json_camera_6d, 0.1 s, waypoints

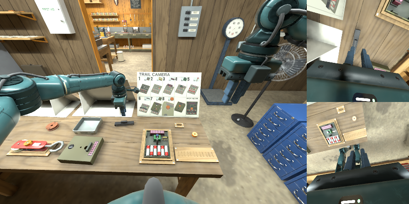R 239 -9 336, -1 80 61, 100 2 -2, 17. L -169 59 621, -1 79 61, 7 61 -79, 21. Base. Head 0 37. Camera 1399, 0 -80 -61
{"right": {"position": [0.239, -0.009, 0.336], "rotation": [0.028, -0.605, 0.796, 1.000, 0.025, -0.017], "gripper": 0.017}, "left": {"position": [-0.169, 0.059, 0.621], "rotation": [0.998, -0.035, 0.061, 0.070, 0.609, -0.790], "gripper": 0.021}, "base": [0.000, 0.000, 0.000], "head": [0.001, 0.650]}

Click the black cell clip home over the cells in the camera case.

{"right": {"position": [0.239, -0.010, 0.336], "rotation": [0.029, -0.604, 0.796, 1.000, 0.022, -0.019], "gripper": 0.017}, "left": {"position": [-0.168, 0.097, 0.652], "rotation": [0.998, -0.028, 0.059, 0.064, 0.615, -0.786], "gripper": 0.021}, "base": [0.000, 0.000, 0.000], "head": [0.004, 0.649]}
